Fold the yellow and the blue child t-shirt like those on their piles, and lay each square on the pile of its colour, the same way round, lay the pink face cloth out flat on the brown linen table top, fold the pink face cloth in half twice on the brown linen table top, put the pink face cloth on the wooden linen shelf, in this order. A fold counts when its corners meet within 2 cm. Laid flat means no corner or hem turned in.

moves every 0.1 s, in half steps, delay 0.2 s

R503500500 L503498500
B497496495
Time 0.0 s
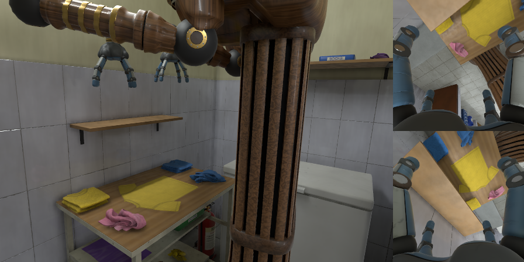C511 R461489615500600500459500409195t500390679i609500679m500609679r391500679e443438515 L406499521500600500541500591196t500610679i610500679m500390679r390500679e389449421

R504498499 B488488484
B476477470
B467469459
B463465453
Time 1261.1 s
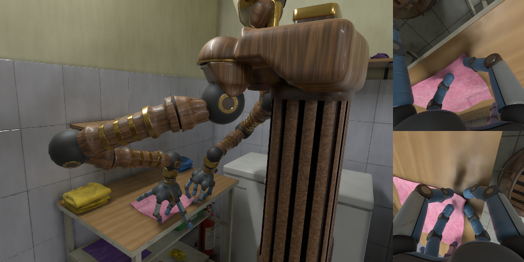C511 R503646542468592523512528405036t500472679i528500679m500528678r472500679e579565613 L466647496485598515456507411036t500527679i642500661m500472679r354500658e413547409

R502474503 L499472498
R502464503 L499464498
R499458506 L499458498
R497456510 L496456498i505500496
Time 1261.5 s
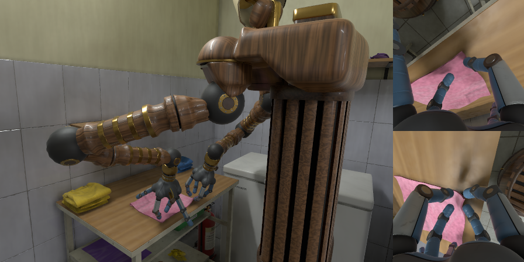C511 R503640542468592523512528405036t500472679i528500679m500528678r472500679e579563614 L465641495485598515456507411036t500528679i643500660m500472679r354500658e412543408

R496456511 L496456498
R494460512 L497460500i503500497e492470499
R493470508 L499470498e494476502
R495480507 L502482499e496486501
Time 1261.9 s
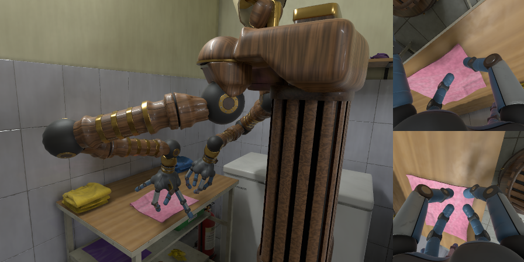C511 R502631545468592523512528405036t500472679i528500679m500528678r472500679e579558617 L464632495485598515456507411036t500528679i646500657m500472679r354500658e410537407

R500490503 L500490500
L500496500
hold
hold
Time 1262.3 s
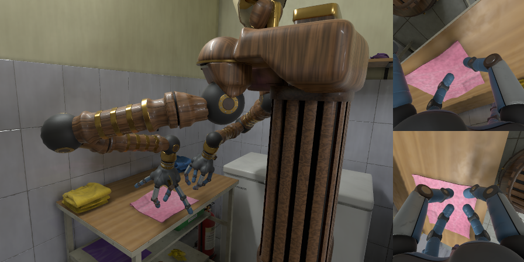C511 R501628546468592523512528405036t500472679i528500679m500528678r472500679e579557617 L464629495485598515456507411036t500528679i646500657m500472679r354500658e410535408

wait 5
L497500502500506500500t500498499i499500501m500502499
L494498505498512501500t500494497i496500504m500507497r504500503
L492498506497516500500t500498499i500500501m500501499r500501500
L491498507497520500500t500497499i497500502m500504499r502500502
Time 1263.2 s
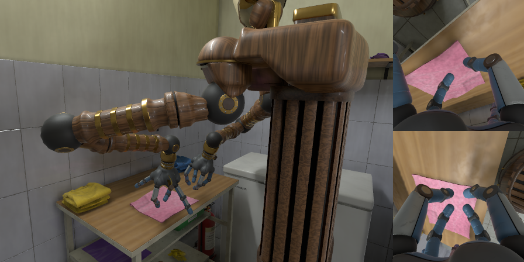C511 R501628546468592523512528405036t500472679i528500679m500528678r472500679e579557617 L463630496485598515453507412035t500527679i646500657m500473678r354500658e410534408

L489498509498522501500t500496498i495500504m500506497r507500506
L489498509498522501500t500495498i491500507m500507497r508500506
L486498511497524502500t500504502i503500497m500497502r497500497
L484496512496526501500i511500490
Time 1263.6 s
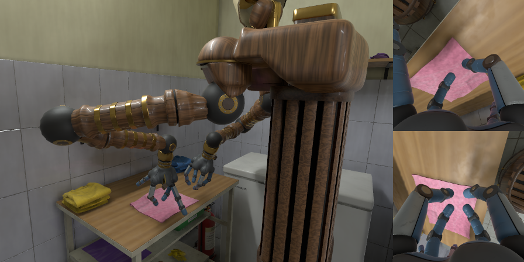C511 R501628546468592523512528405036t500472679i528500679m500528678r472500679e579557617 L461629498487598515440505420023t500522676i638500664m500479676r359500662e409529409

L484498512496526501500i514500488
L483498514498526501500
L481498515498528501500e497462515
L478498515496530501500e496462518
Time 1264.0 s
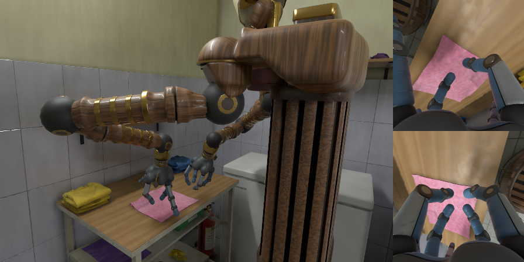C511 R501628546468592523512528405036t500472679i528500679m500528678r472500679e579557617 L457629501489598515425502434032t500526679i642500662m500475678r355500658e408522412

L480498516496530501500e499468521
L478498517496530501500
L476496519497532502500
L476498519497532502500
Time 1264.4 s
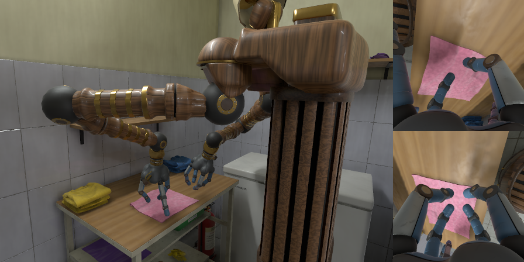C511 R501628546468592523512528405036t500472679i528500679m500528678r472500679e579557617 L452629505492599514412499453033t500527679i644500659m500474678r354500657e407514417

L476498519496530501500
L476498519496530501500
L475498520497532502500
L475498520497532502500
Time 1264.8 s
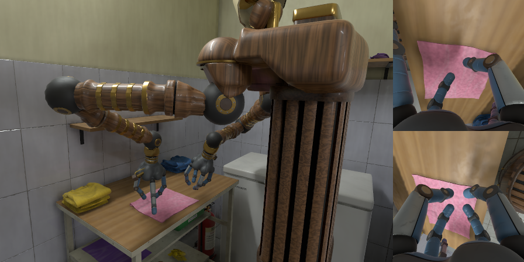C511 R501628546468592523512528405036t500472679i528500679m500528678r472500679e579557617 L447629509494599512403497475033t500527679i644500659m500474678r354500657e407508421

L476500519496530501500e503480526
L475500520496528501500e503482526
L473502521497528502500e502490522
L475508520497528502500e502500522
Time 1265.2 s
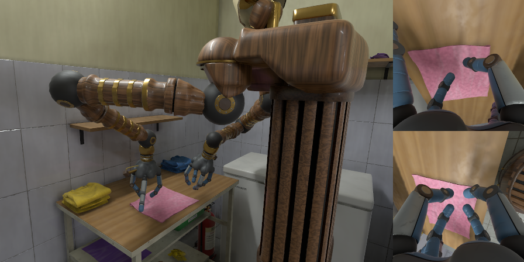C511 R501628546468592523512528405036t500472679i528500679m500528678r472500679e579557617 L441629514496599510400496500033t500527679i644500659m500474679r354500657e408504427

L476512519497528502500e502506522
L476514519497526500500e503506523
L476514519497524500500e502510522
L478516517497522502500e502514522
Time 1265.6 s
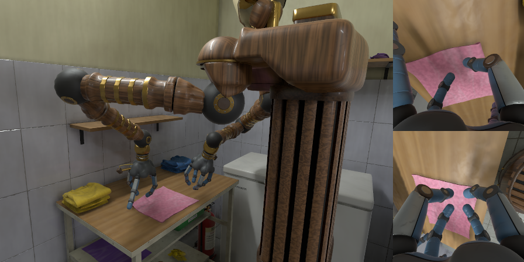C511 R501628546468592523512528405036t500472679i528500679m500528678r472500679e579557617 L435631518497600508403495522033t500527679i644500659m500474679r354500657e408504431

L480516516498520504500e503514523
L481514515498518501500e502514519
L483510514498516501500
L486510511498514501500
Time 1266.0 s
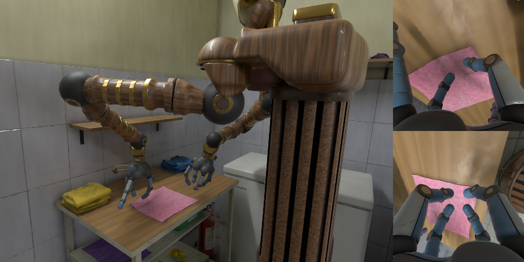C511 R501629546468592523512528405036t500472679i528500679m500528678r472500679e579557617 L430635523497600506408495538033t500527679i644500659m500474679r354500657e409506436

L492506506
L497500500501502502500
hold
hold
